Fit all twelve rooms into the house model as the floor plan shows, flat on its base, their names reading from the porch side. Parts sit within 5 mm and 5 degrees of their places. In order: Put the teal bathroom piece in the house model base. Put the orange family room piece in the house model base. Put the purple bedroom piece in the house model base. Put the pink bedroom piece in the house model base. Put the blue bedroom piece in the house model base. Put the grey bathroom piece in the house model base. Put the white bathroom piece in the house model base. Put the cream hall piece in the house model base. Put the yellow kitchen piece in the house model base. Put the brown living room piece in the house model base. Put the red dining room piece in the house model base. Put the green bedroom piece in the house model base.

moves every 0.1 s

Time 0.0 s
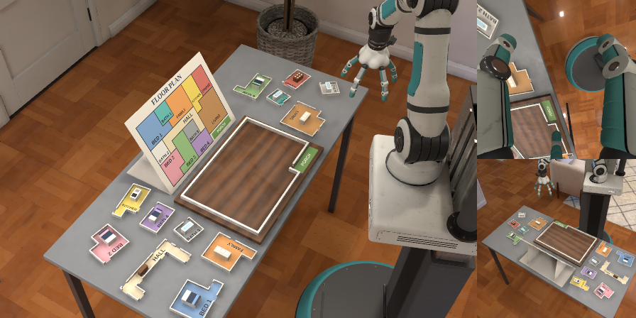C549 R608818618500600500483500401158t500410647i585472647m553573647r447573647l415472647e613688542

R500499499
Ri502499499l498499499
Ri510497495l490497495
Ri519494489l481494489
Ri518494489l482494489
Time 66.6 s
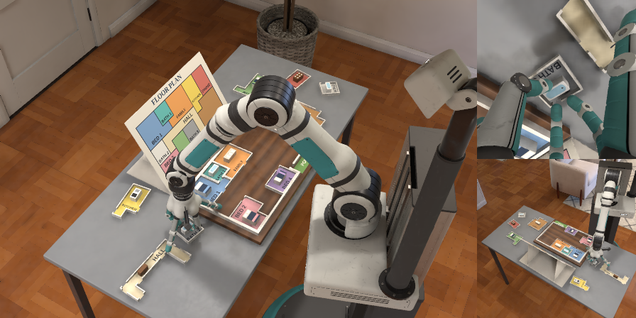C549 R457870508500600500427500569031t500477646i608465633m514520646r487519647l390465632e517727492

R501509500t500508496i499500500m496494497r504494497l502500502
R501505501t500499500i502499498m499499500r499500500l497499497
R501503501i502499498r499502501
Rt500494503i504499496r498503502
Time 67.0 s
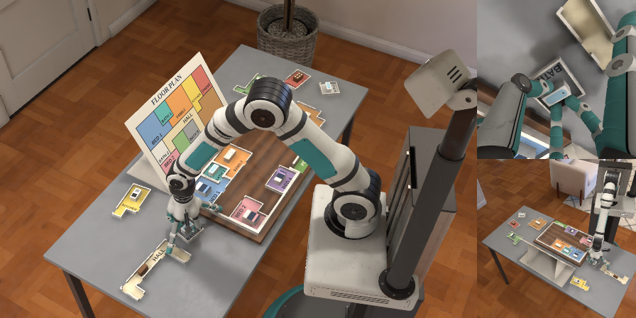C549 R457873508500600500427500569027t500478646i606465635m513517646r487517646l388464630e515728493

R501500500t500498501
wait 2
Rt500503500i507498494m498498500r502497500
Rt500505500m498497500r503496500
Rm498496500r503495500
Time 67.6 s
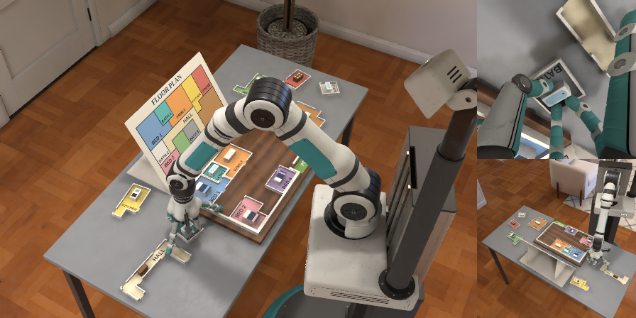C549 R457873508500600500427500569025t500479647i610464632m512517646r488517647l387463629e515728492

Rt500505500m498496500r503495499
Rt500505500m497496500r504495499
Rt500501500m499500500r501499499
Rt500504498m498497498r503496498l502500501
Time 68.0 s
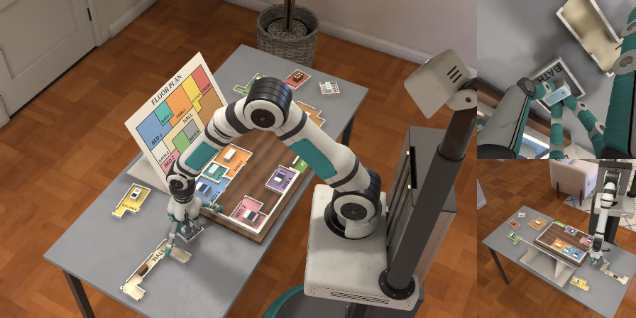C549 R457873508500600500427500569019t500482648i613463629m510515647r490514648l387463629e515728492

Rt500508495i497501503m497495496r504493496l505502505
Rt500510494i493502506m496492495r505491495l506502505
Ri492502507m496493496r505492495l506502505
R501496500t500510495i493502506r505491495l506502505
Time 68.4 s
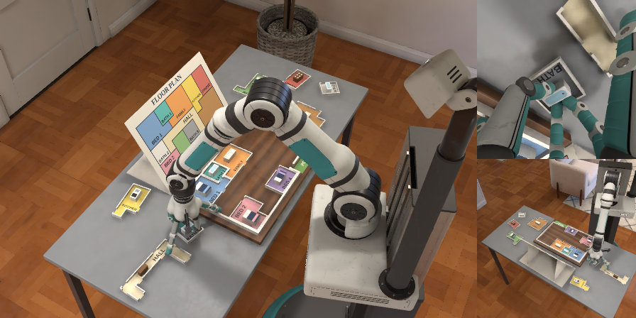C549 R457873508500600500427500569017t500483646i606465635m509514646r491513647l392465633e515728492

R501492500i494502505l506502505
R502486501i495502504l506502505
R503481502l506502505
R508476507499499500500i497501502m497493497r504492496l506502504
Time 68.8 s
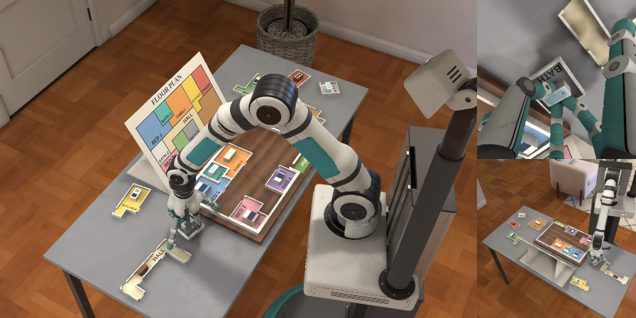C549 R458867509500600500427500568017t500483647i601467639m509514646r491513647l398467639e519725492

R516473515499498500500
R525474524500497500500
R534480532500496500500i499500501r504491495l503501502
R541487538500496500500i498501501l504501502
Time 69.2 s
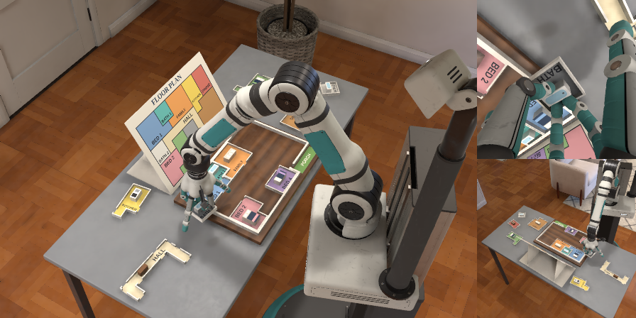C549 R467858518499600500424500565017t500483647i599468640m510513646r491513647l403469641e530718494

R544492541500496500500
R544496542500495499500
R544499541501495499500i497501501l503501501
R545500541501495499500
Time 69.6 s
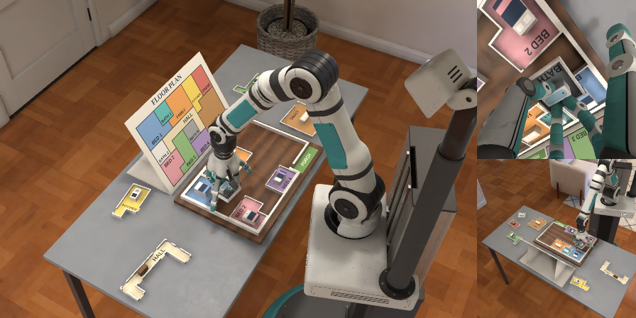C549 R486856536499600500420500560017t500483647i596469642m509513646r491513647l407470643e540714500

R545499541501495500500i496501502r503491495l503501501
R544500541501495500500t500511494i495501502l503501501
R543503540500495499500
R537507535500496499500i496501502m498493496r503492496
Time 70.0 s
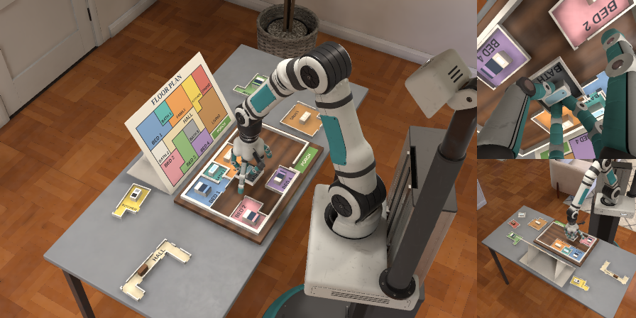C549 R507857555499600499415500553017t500483647i590470644m509513646r491513646l411471645e548713507

R529511527501497499500
R520512518
R510512509
R504509503
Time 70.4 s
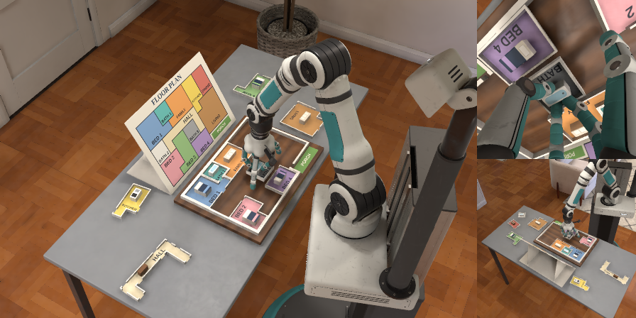C549 R515862562500600500414500551017t500483647i589471645m509513646r491513647l411471645e549716513

hold
hold
hold
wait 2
R500499499
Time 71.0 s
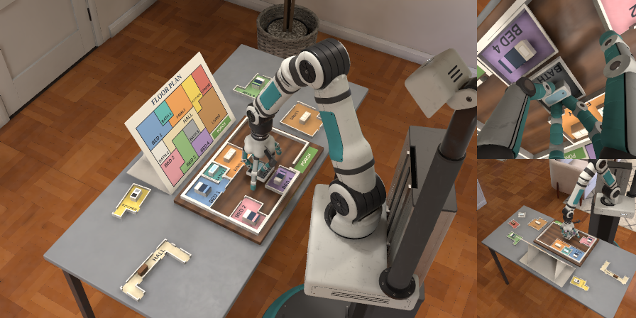C549 R515863562500600500414500551017t500483647i589471645m510513646r491513647l411471645e548716514

hold
R500499499500499500500
Rm499493497r502491496
hold
R501500500
